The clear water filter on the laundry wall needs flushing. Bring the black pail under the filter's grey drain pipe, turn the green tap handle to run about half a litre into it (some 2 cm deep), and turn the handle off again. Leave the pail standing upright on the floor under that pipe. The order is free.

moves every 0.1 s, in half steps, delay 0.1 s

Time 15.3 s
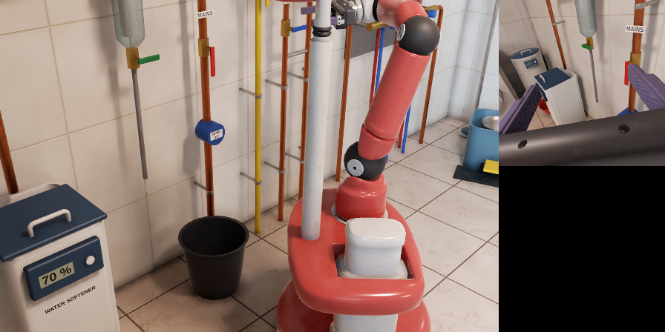C528 R541602664402507483482493598110e603596588

hold
R490514506501502494500
R475536516503504486496
R461560525506508477500
R451582531510508470495
R449594530511508466500
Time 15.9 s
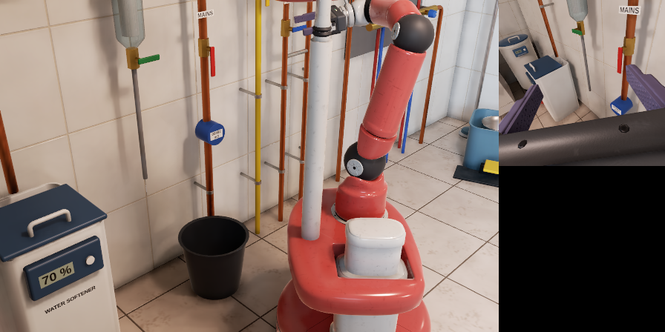C528 R534611669403520487485492599104e600595589

R453598529513508464497
R462596527515506465500
R467596525513502464500
R472596522515500465500
R479596519515500465496
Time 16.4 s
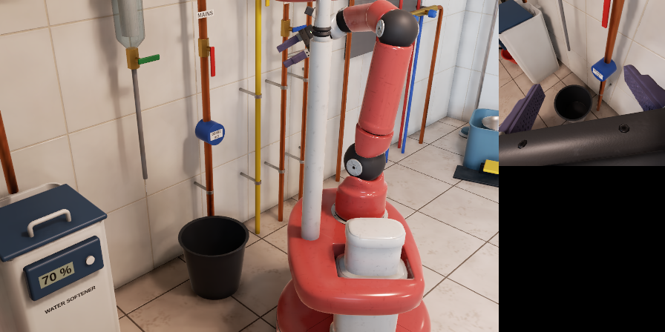C528 R522639676415552495485484598101e592594595

R483594516517498465500
R488592515517494467500
R492592514517492467500
R495590513517492467496
R497586512519488468500
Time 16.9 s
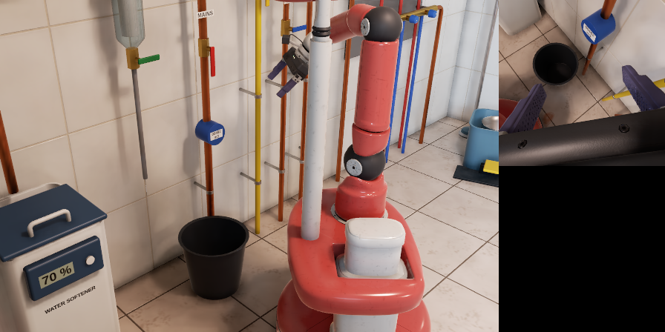C528 R518665681436577502474475593093e583593601

R499584510518486470500
R502582509516484471500
R504578509516484471497
R502576509518482472500
R502574509517480473500
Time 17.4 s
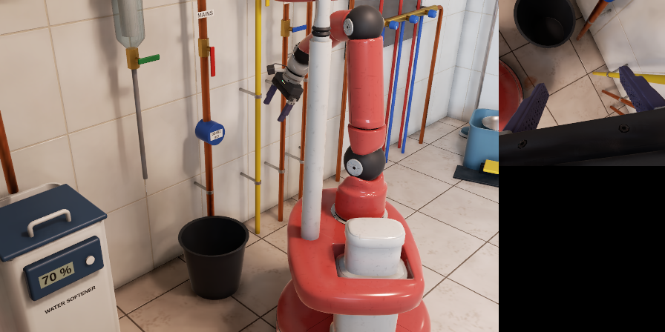C528 R518688684459591508453472584090e573594608

R504572509517476475500e450510524
R504568509515476475497
R502566507514474477500
R502566509516472479500
R500564508515472481500
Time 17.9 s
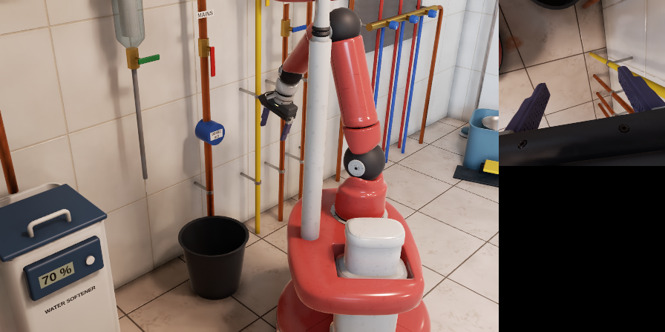C528 R518708687478597515429474565087e560597615

R496562507513470481497
R496562507513470483500
R494562507512468485500
R492560506512468486500
R490558506511466488497
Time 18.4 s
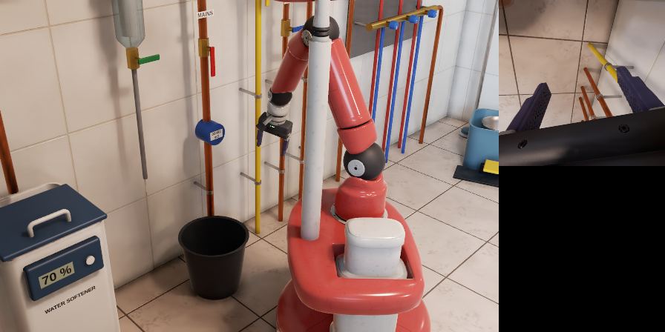C528 R517726689489597522410481538084e548603623

R486558505511464490500
R485558502508464492500
R482556499508464494500
R480554499509464496497
R478554498509464498500
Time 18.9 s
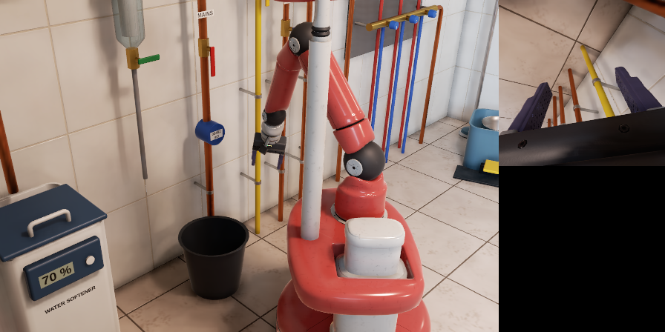C528 R512742690489596527401488504078e540610633

R476554496506464500500
R473552493505464503500
R470550488505464505497
R469548486507462506500
R467546483506462508500
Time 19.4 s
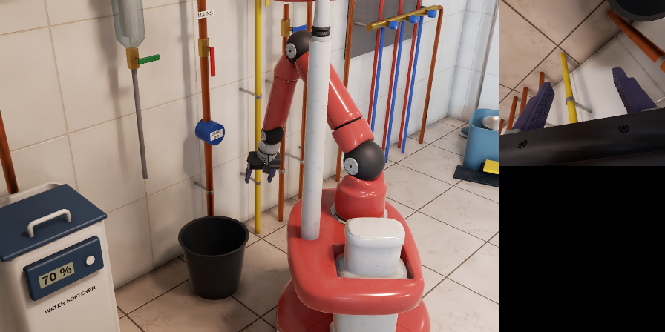C528 R504757689478594527406487469075e538620647

R468544481503464511500
R466540479503466513500
R463536474504466516500
R462532470504466517497
R467526469502470517500
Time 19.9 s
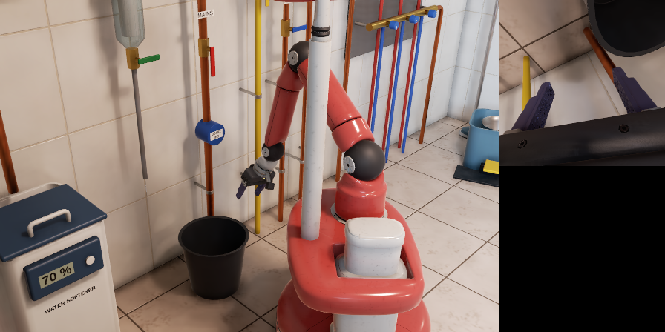C528 R495769683460589520424479439075e541632662

R473518470500474515500
R477512476501480513500
R484508483501486511500
R490504489500492506500
R497500495499496504500
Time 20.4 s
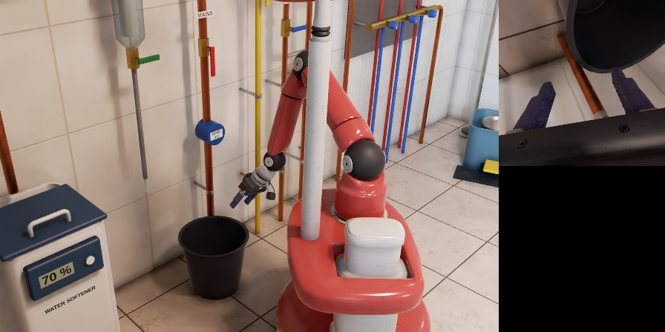C528 R488774676446584512440472425072e546641671

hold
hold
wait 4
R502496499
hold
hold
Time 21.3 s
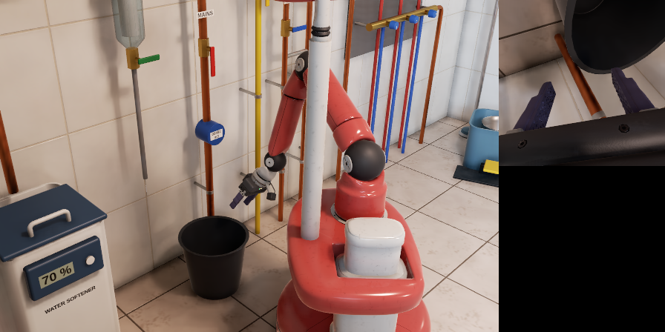C528 R488774676445583511441471425072e547642672

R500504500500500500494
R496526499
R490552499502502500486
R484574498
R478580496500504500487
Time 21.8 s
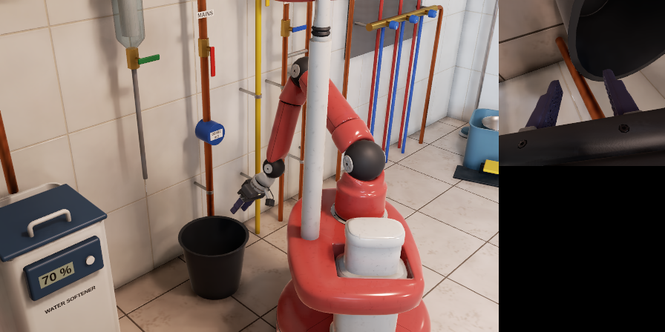C528 R486782676445583512440472425052e544647674

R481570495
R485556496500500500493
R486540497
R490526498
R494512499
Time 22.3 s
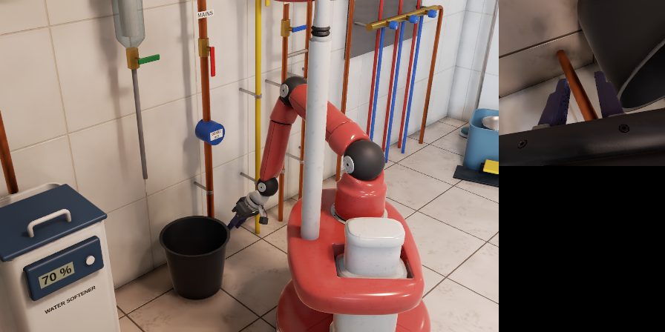C528 R481798675446583512440471426033e536665677

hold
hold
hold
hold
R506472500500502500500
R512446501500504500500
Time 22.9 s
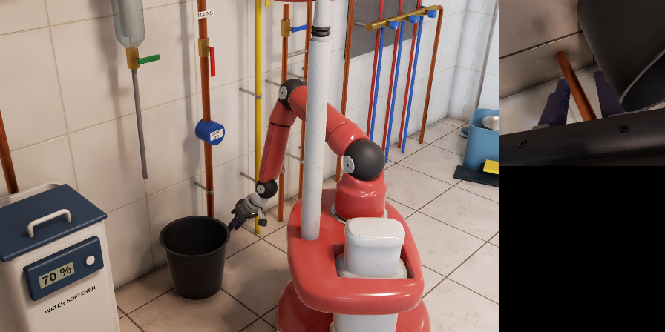C528 R481799675446583512439471426033e535666677

R513428499502510500500
R510424494500518500521
R497428479500520500500
R484446467500520500521
R469492469500520500500
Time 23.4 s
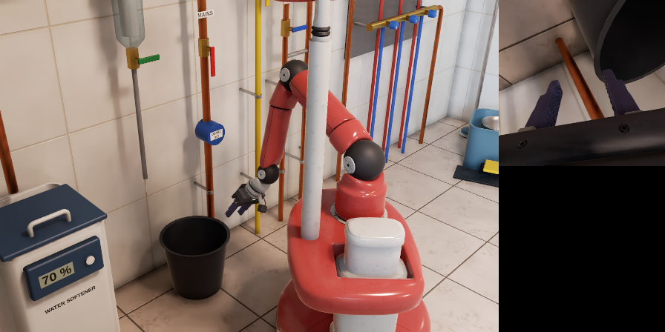C528 R482780672448583520430472434060e535649670

R461538484500520500490
R462566496500516500500
R466570506500510500485
R471560507
R478546507502500500494
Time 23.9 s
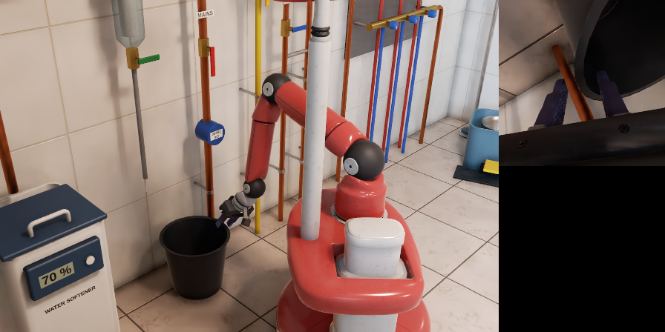C528 R473793670451583526421471445039e521658664

R484534504
R491524504500500500500
R496510501
hold
hold
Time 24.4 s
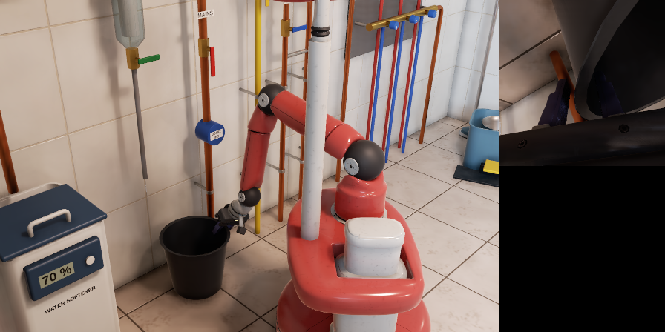C528 R469800671451583526421472445033e518667664

R500498500
R500498500500500500467
hold
hold
hold
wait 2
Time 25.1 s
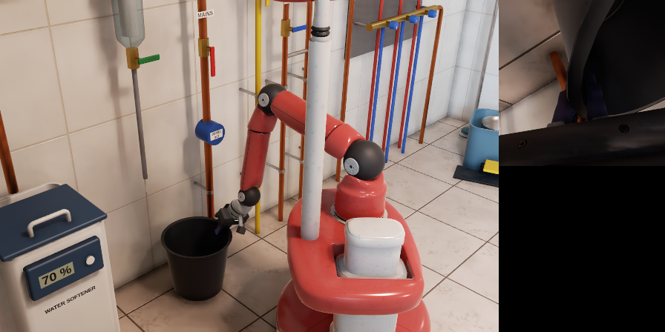C528 R469800671452584526421472445011e518666664

hold
R500494500
R500490498
R498476493
R498464491
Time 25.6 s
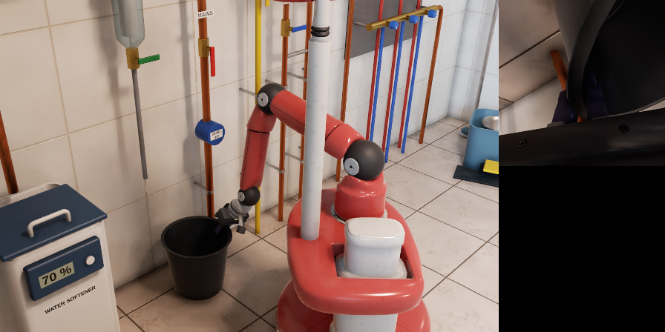C528 R469799671452584527421473445011e517666663

R499454489499500504500
R501454490
R500468494
hold
hold
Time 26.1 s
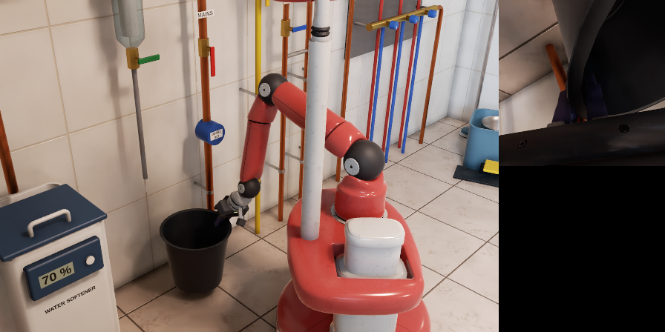C528 R469790669452583527421472445011e518657661

hold
R484496490497504503500
R466496479497506503500
R448496468500510502500
R439498464500512502500
R431504462498512501500
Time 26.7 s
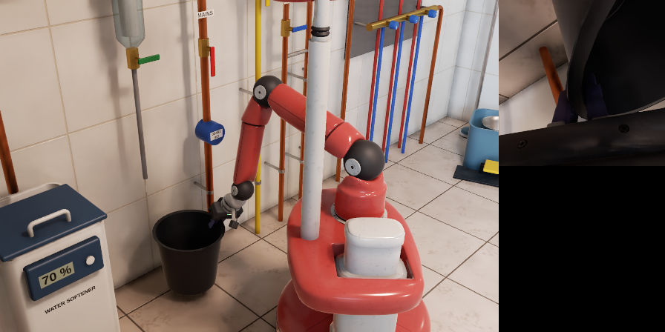C528 R463790665453583529419472449011e512657655

R433510464498512501500
R440514470499510504500
R452518477499508504500
R471524486498506501500
R484526492
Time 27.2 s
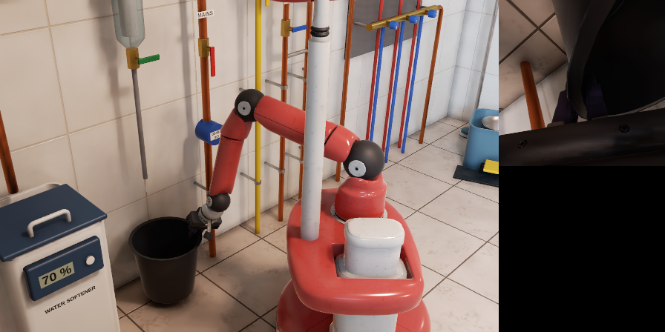C528 R446794657456583534414472458011e500663639

R493522496499502504500
R497514497499500504500
R498504500
hold
hold
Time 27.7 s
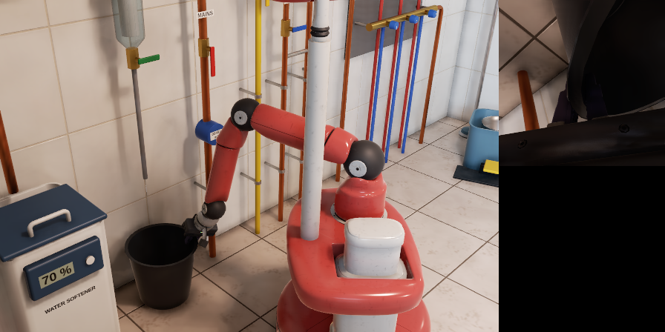C528 R443800656457583534413472459011e498668638

R500498498502500500539
hold
hold
hold
hold
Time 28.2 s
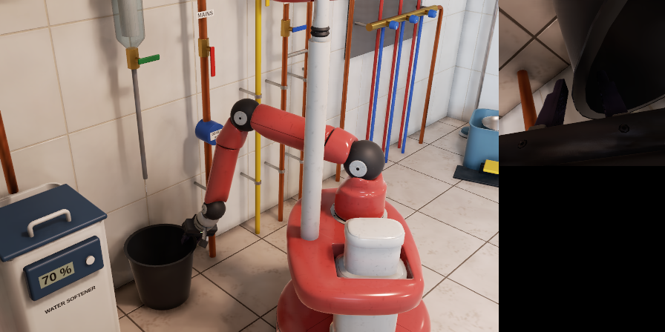C528 R443800656457583535413472459045e497669637

hold
R505488495
R516468487
R526442478
R534420472
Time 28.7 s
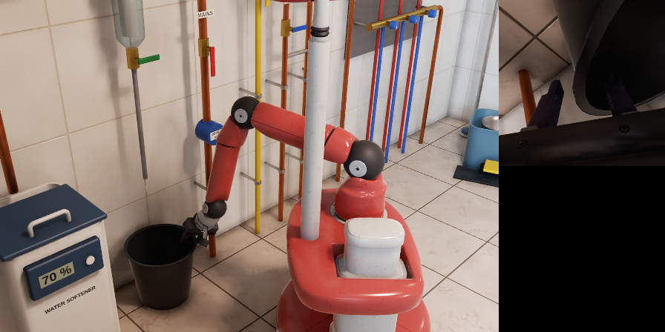C528 R445797654456583535413472459050e498665637

R535408470499504506500
R529402466498508516500
R524400469498512522500
R518398470498512524500
R515398473498512524500
